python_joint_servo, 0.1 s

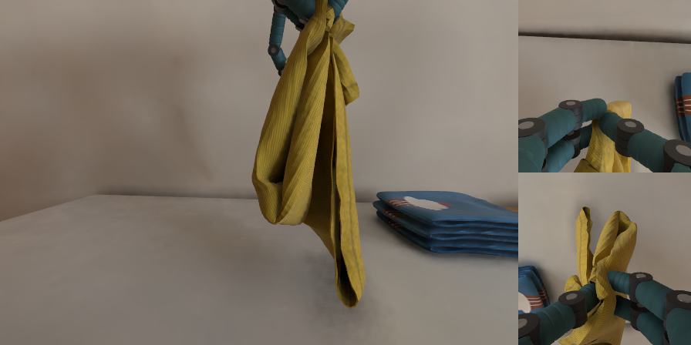R joints 148 53 -76 115 114 -92 7, 378 -19 1087, 25 0 -97, 1 100 0, 3, tips 0 -11 145, 12 8 145, -12 10 146. L joints 141 42 -81 90 -91 87 -12, 562 -20 1089, 50 -1 -87, -2 -100 0, 0, tips 0 4 142, 12 -7 145, -12 -8 145. Torso joints 392. Base. Head 6 9. Camera 189 9 977, 98 10 -15, 10 -100 0
right.servo_j([2.577, 0.918, -1.330, 2.013, 1.994, -1.598, 0.116])
right.gripper.move(0.003)
right.move_thumb(0.000, -0.011, 0.145)
right.move_index(0.012, 0.008, 0.145)
right.move_middle(-0.012, 0.010, 0.146)
left.servo_j([2.457, 0.741, -1.412, 1.579, -1.590, 1.527, -0.210])
left.gripper.move(0.000)
left.move_thumb(0.000, 0.004, 0.142)
left.move_index(0.012, -0.007, 0.145)
left.move_middle(-0.012, -0.008, 0.145)
torso.move(0.392)
base.move(0.000, 0.000, 0.000)
head.move(0.098, 0.149)

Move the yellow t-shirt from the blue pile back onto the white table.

right.servo_j([2.577, 0.918, -1.330, 2.015, 1.993, -1.598, 0.117])
right.gripper.move(0.000)
right.move_thumb(0.000, 0.002, 0.139)
right.move_index(0.012, 0.000, 0.142)
right.move_middle(-0.012, 0.000, 0.142)
left.gripper.move(0.001)
left.move_thumb(0.000, -0.004, 0.138)
left.move_index(0.012, 0.001, 0.142)
left.move_middle(-0.012, 0.001, 0.142)
base.move(0.000, 0.034, -0.001)
